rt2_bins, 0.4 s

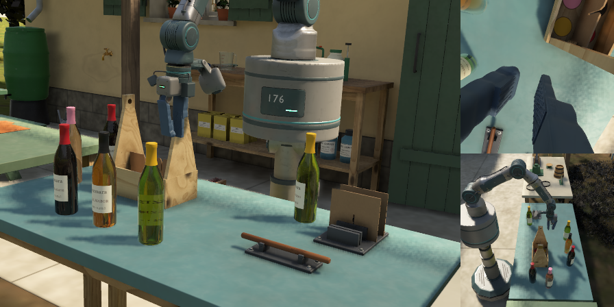R 602 -184 224, -1 -2 -100, -95 31 1, 22. Base. Camera 1917 372 514, -93 -29 -23, -30 95 4

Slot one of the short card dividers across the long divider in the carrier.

0 130 204 116 125 128 128 193 128 128 128
